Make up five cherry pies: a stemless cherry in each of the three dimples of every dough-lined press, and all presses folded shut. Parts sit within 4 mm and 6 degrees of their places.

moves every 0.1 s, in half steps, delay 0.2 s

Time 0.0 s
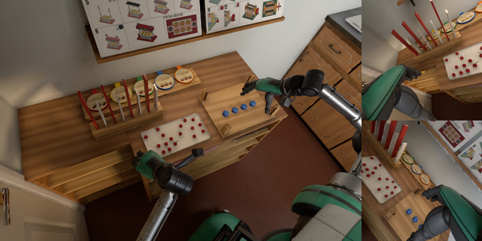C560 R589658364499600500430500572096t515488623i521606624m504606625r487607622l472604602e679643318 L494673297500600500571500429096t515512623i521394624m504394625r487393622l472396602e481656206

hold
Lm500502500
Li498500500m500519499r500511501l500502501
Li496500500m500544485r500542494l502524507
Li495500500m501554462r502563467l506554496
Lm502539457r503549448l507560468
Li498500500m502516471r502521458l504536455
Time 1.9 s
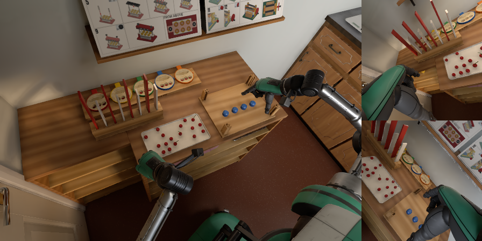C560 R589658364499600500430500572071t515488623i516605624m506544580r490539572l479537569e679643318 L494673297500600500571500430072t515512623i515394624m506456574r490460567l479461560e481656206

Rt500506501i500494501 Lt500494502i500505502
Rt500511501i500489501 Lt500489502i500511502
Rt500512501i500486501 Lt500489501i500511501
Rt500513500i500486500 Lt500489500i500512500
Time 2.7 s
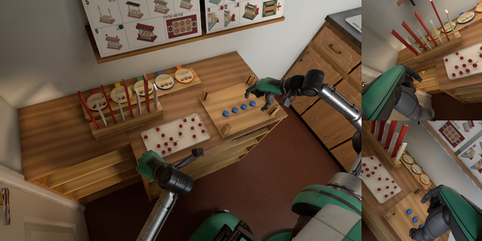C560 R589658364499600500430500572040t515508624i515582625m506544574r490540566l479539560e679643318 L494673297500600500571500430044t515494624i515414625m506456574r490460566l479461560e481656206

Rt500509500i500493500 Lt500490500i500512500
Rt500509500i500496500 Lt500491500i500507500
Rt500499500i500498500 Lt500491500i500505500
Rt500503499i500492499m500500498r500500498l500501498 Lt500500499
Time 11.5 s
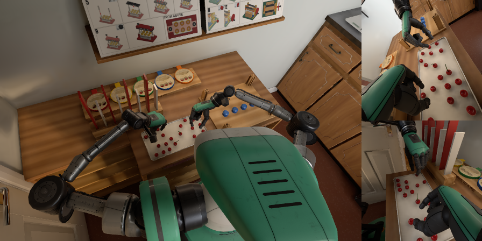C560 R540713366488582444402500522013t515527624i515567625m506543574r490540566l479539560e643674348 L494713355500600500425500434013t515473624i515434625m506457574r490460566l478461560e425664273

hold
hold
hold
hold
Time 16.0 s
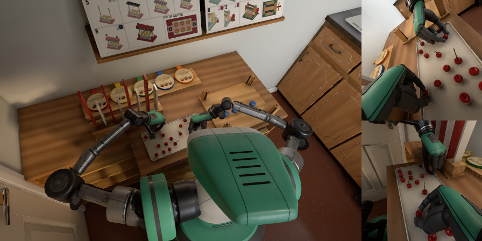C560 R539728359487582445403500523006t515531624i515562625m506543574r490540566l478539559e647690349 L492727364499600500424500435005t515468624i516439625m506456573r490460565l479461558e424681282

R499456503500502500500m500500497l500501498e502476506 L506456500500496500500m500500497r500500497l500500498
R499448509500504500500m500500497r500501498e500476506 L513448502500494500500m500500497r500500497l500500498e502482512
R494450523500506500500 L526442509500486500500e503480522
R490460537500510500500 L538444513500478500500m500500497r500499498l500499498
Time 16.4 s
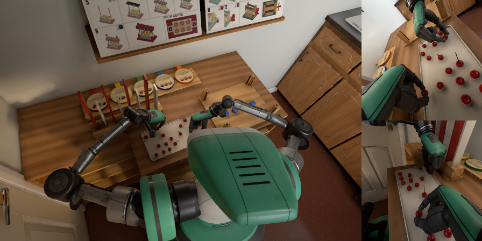C560 R539723359487582445403500523006t515532624i515561625m507544570r490540562l479539556e647688349 L492723364500600500425500434005t515467624i516439625m507456569r490460561l479460555e424680283

R485476553500514500500 L545448517500470500500
R484486564500516500500 L546450521500466500500
R483490566500516500500 L543450522500462500500m500499499r500499499
R484486564502518499500 L539450524500462500500
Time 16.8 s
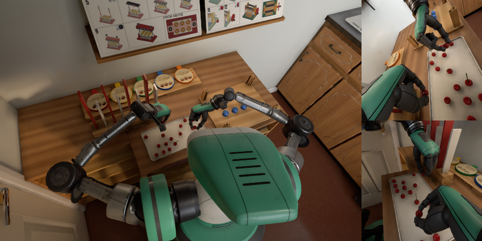C560 R537715366483582446405500530006t515532624i515561625m507544569r490541561l479540555e645685352 L499711367500600500435500424005t515467624i516439625m507456566r490460559l478459553e425677289

R484484564502518499500 L534450527502460499500
R485484565502518499500e478488515 L528454531502460499500
R485488565500518500500e478488515 L521460535500460500500
R487490565500520500500e479490513 L516464539500462500500
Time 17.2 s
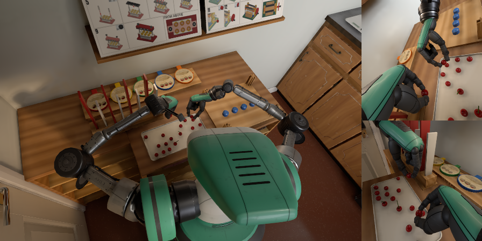C560 R534712380477583448409500541006t515532624i515561625m507544569r490541561l479540555e640685355 L507701372500600500457500410005t515467624i516439625m507455565r490459558l478459553e430673300

R487494565500520500500e479494513 L511468543500462500500
R489494564502520499500 L505470544502462499500e533472540
R489498564502520499500 L500476548502460499500e535474537
R491498564502522499500 L496478549502460499500e536474535
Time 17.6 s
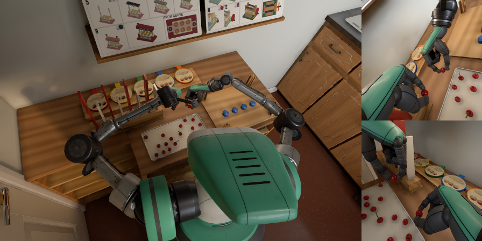C560 R531710394471582451415501553006t515532624i515561625m507544569r490541561l479540555e635682358 L511693379500600500484500401005t515467624i516439625m507455565r490459558l478459553e437668311

R492500563503520501500 L493484550500462500500
R495502564501520502500 L487488552500462500500
R496502566500520500500 L481490554502462499500
R497504566500522500500 L479496553502462499500
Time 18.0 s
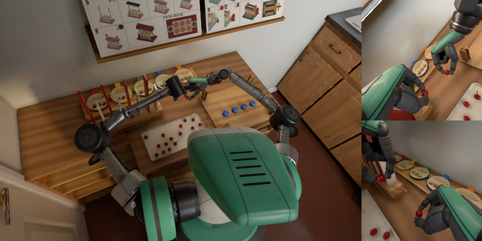C560 R529710407464583457423500564006t515532624i515561625m507544569r490541561l479540555e630681360 L510689389501600500512500401005t515467624i516439625m507455565r490459558l478459553e444663318

R499506563502522499500 L475502554502462499500
R501508563502520499500 L473506555502460499500
R502508566502520499500 L469514556501460497500
R502508566500520500500 L467522556501462497500e535502525
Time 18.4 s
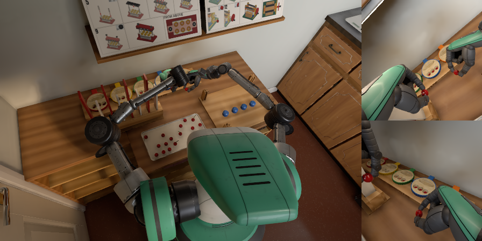C560 R528711421458582462433500575006t515532624i515561625m507544569r490541561l479540555e625681362 L506688401501600501538500407005t515467624i516439625m507455565r490459558l478459553e451661324

R504508566500520500500 L465532557501462497500e537502524
R504510566502518499500 L465538557502462499500
R505508563502518499500t502505499i501495499m500500499r500500499l500500499 L466550559500464500500
R503510558502518499500t502506499 L468560560498464501500
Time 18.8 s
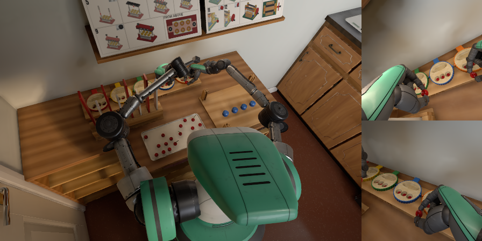C560 R529713435454582468444501583006t515532624i515561625m507544569r490541561l479540555e618681364 L499693412503600502562499422005t515467624i516439625m507455565r490459558l478459553e459662329

R502508547501514502500t501507498i501494498m500501498r500501498l500501498 L479568559498466501500
R502506533500510500500t500507498i501493498m500501498 L491572553499470503500
R501502516500506500500i501494498m500500498r499501498 L504562541499478504500
Rt500504499i500496499r500500499 L511544528499484504500
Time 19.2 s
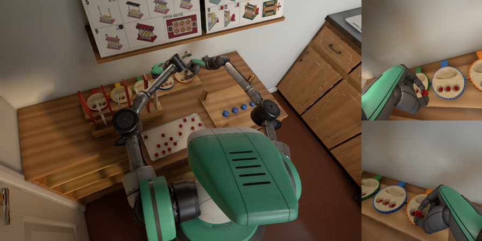C560 R530715447450582474454500589005t516532624i516561625m507544567r490541560l478540554e609681366 L493704425503600500580498440005t515467624i516439625m507455565r490459558l478459553e471666335

R502498499502502499500m500500501r500500501l501499501 L510522513501492504500
hold
Rm500500502
hold
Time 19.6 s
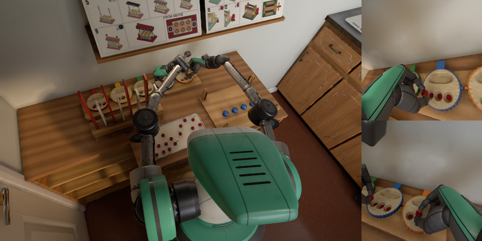C560 R530715449449583475456500590005t516532624i515561625m507544566r490542559l479541553e607681366 L495715431500600499587499450005t515467624i516439625m507455565r490459558l478459553e485670338

R499502498 L498502501
R499510496 L496514499
R497520497t500503499i500496499 L493526498t501495499i501505499r500499499
R497522497t500501500i500499500 L493528498t500498500i500502500r500499500
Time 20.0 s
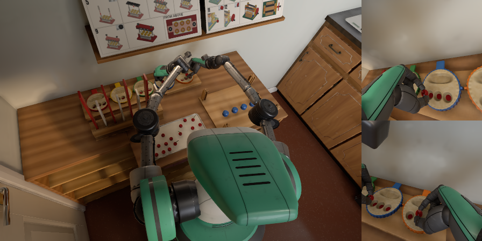C560 R530715449449583476457500590005t516532624i515561625m507544568r490542560l479540554e607681366 L494715431500600500587500450005t515467624i516439625m507455565r490459558l478459553e485670338

R497516499t500499500i500501500 L497520499t500501500i500499500r500501500
R499508498t500499500i500501500 L502508499t500501500r500501500
R502504499t500498500i500502500 L502502499t500502500i500498500
Rt500498500i500503500 Lt500502500i500498500
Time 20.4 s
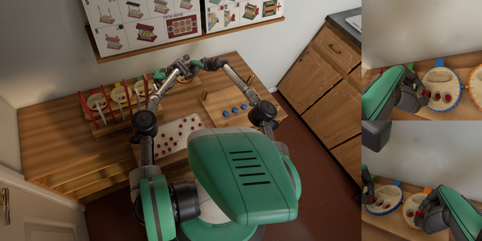C560 R529719449450583475457500590007t516531624i515562626m507544568r490542560l479540554e607683366 L493720431500600500587500450006t515468624i516438626m507455565r490458558l478459553e483673338

R501496497t500497500i499504500 L503498497t500503500i500497500
R505484484i500503500m500500502r500499503l500500502e533490498 L516484491t500503500m500501503r500500502l500501502
R514474471r500498503l500499504e553486496 L527472485i499498500m500502504l501502503e496482499
R515488474m500500502r500498503l500499504e542494495 L524484488m500500503r500501505l500501505
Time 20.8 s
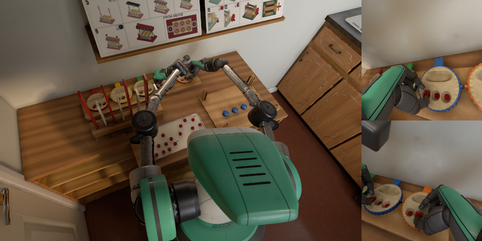C560 R530720448449583475457500590011t515529624i515565626m507544568r490542560l479540554e608683366 L494720431500600500587500450010t515471624i516436625m507455565r490459558l478459553e483673338

R507506487m499500502r500499503 L510506493m500500502
R499520498m499500502l500500502 L501522497m500500502r500500504l500500503
R496514501m500500502 L498516501r499500503
R500500500i499500500m500500502r500501501 L498498501m499500502l501500501
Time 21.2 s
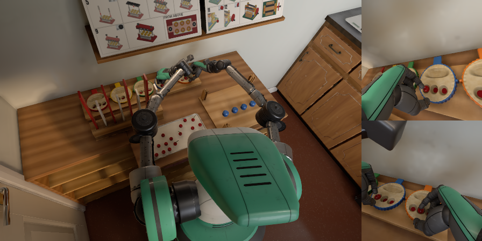C560 R532718444449583476457500590013t515528624i515567626m507544570r490540564l479539558e615682365 L498718428500600500587500450013t514473624i515433625m507456568r491460562l478461557e483671338

R501490497500498500500m500500502 L501488497i500499500m499500502
R510474497500496500500 L509478489499504498500m500500502r500500501l500500501
R517462495501492502500m500500501 L519476473501510496500m500500502
R522458483501486502500m500500501 L530482449502520493500m500500502
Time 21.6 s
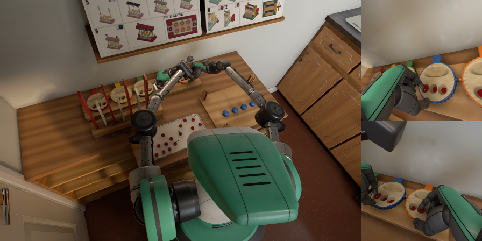C560 R532718444449583476456500590013t515528624i515567626m506544573r490540565l478539559e615682365 L497718428500600500587500450013t514473624i515433625m506457571r490460565l479461559e483672338

R518462471501480502500 L538492427501526491500m500500502
R511464461501476502500 L545500415503530489500m500499502e415504468
R503466455503474501500 L546502412502532487500
R497470451502472499500 L542500412500534485500
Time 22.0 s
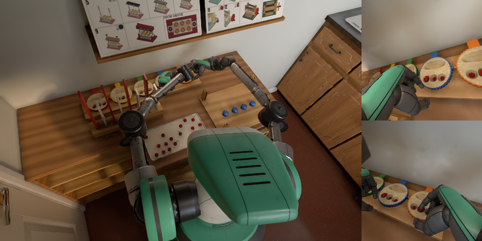C560 R535711441451582472449499586013t515528624i515567626m506544574r490541566l478539560e619680364 L503715419504600501580498440013t514473624i515433625m506457573r490460566l478461560e470671335

R495476449501472497500 L538500413500536485500
R497482449501472497500e511492496 L530500415502536485500
R498486448504474499500 L524500417502536485500
R498490446504474499500 L515500420500536485500e440508449
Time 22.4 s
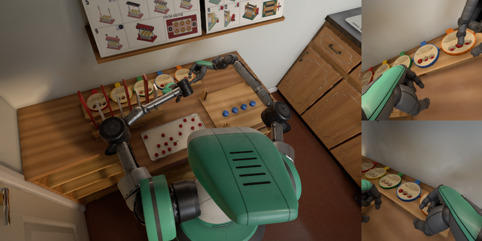C560 R535705431457583464433498574013t515528624i515567626m506544574r490541566l478539560e621680364 L512715402513599501564493423013t514473624i515433625m506456574r490460566l478461560e456673328

R498494446503472497500 L505500423500538485500
R499500444503472497500 L494498426502538485500
R499504442501472497500 L484498428501536483500
R499508442502474499500 L472498431499536484500
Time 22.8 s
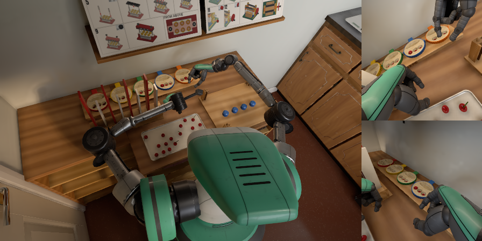C560 R535703420466585459420497561013t515528624i515567626m506544574r490541566l478539560e624679363 L515715385523597498541489410013t514473624i515433625m506456574r490460566l478461560e443676318

R501508441504474499500 L465496435500536485500
R501512441503474497500 L458496438502536485500
R501514441503472497500e511502496 L454496439501536483500
R501516441503474497500 L450496440501536483500
